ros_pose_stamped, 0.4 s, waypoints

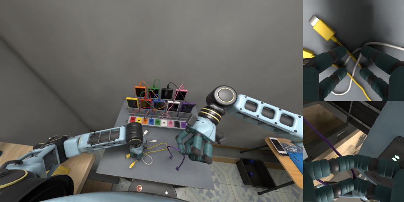R 214 -76 286, -75 48 -45, -60 -24 76, 0, tips 19 -4 106, 19 5 107, -19 6 109, -19 -5 108. L 291 98 19, -1 0 -100, 98 -20 -1, 19, tips 19 18 131, 19 -18 131, -19 -18 131, -19 18 131. Base. Camera 131 9 622, 66 8 -75, 13 -99 0
right_pose: {position: {x: 0.2136, y: -0.0761, z: 0.2857}, orientation: {x: 0.598, y: -0.606, z: -0.511, w: 0.118}}
right_gripper: {position: 0.0000}
right_thumb: {thumb_x: 0.0186, thumb_y: -0.0039, thumb_z: 0.1064}
right_index: {index_x: 0.0186, index_y: 0.0047, index_z: 0.1075}
right_middle: {middle_x: -0.0186, middle_y: 0.0055, middle_z: 0.1086}
right_ring: {ring_x: -0.0186, ring_y: -0.0052, ring_z: 0.1083}
left_pose: {position: {x: 0.2912, y: 0.0975, z: 0.0189}, orientation: {x: -0.775, y: -0.632, z: 0.002, w: 0.001}}
left_gripper: {position: 0.0195}
left_thumb: {thumb_x: 0.0190, thumb_y: 0.0181, thumb_z: 0.1305}
left_index: {index_x: 0.0186, index_y: -0.0176, index_z: 0.1308}
left_middle: {middle_x: -0.0186, middle_y: -0.0176, middle_z: 0.1310}
left_ring: {ring_x: -0.0186, ring_y: 0.0175, ring_z: 0.1309}
base: {forward: 0.0000, left: 0.0000, turn_left: 0.000}

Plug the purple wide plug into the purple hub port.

right_pose: {position: {x: 0.2137, y: -0.0760, z: 0.2857}, orientation: {x: 0.598, y: -0.606, z: -0.511, w: 0.118}}
right_thumb: {thumb_x: 0.0186, thumb_y: 0.0119, thumb_z: 0.0908}
right_index: {index_x: 0.0186, index_y: -0.0179, index_z: 0.0789}
right_middle: {middle_x: -0.0186, middle_y: -0.0181, middle_z: 0.0778}
right_ring: {ring_x: -0.0186, ring_y: 0.0185, ring_z: 0.0784}
left_pose: {position: {x: 0.2910, y: 0.0981, z: 0.0178}, orientation: {x: -0.776, y: -0.631, z: 0.001, w: 0.002}}
left_gripper: {position: 0.0194}
left_thumb: {thumb_x: 0.0185, thumb_y: 0.0176, thumb_z: 0.1309}
left_index: {index_x: 0.0186, index_y: -0.0176, index_z: 0.1309}
left_middle: {middle_x: -0.0186, middle_y: -0.0198, middle_z: 0.1321}
left_ring: {ring_x: -0.0186, ring_y: 0.0174, ring_z: 0.1310}
